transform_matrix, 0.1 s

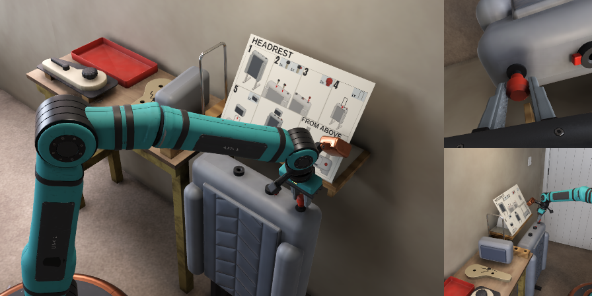R 756 -187 840, 24 6 -97, -23 97 0, 29. Camera 26 -893 1864, 42 64 -65, 84 -54 1
matrix: -0.942 -0.234 0.241 0.756 -0.227 0.972 0.057 -0.187 -0.247 -0.001 -0.969 0.840; gripper: 0.029

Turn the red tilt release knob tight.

matrix: -0.946 0.220 0.238 0.755 0.212 0.975 -0.059 -0.186 -0.245 -0.005 -0.970 0.841; gripper: 0.023
